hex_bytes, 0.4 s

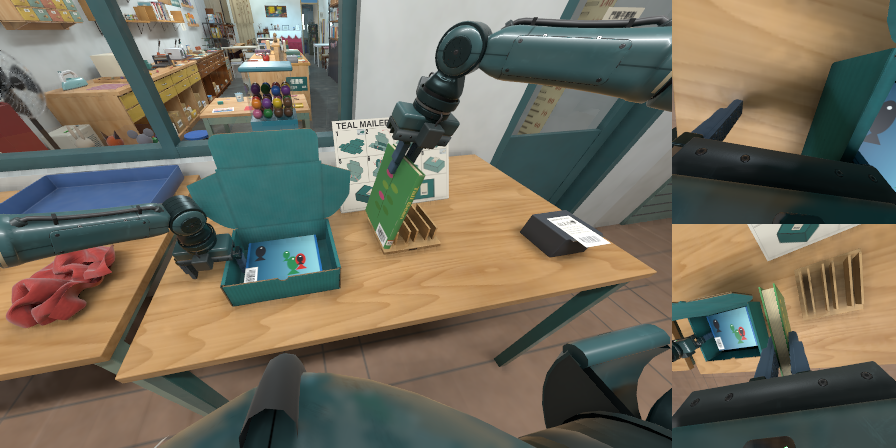R 133 223 438, -23 96 18, 96 19 20, 15. L -302 473 358, -7 99 13, 98 4 19, 109. Base. Head -11 41. Camera 492, 0 66 75, 100 0 0

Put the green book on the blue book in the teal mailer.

75C2E1949A837FE89AFFF80080080080080080000A800800800800800
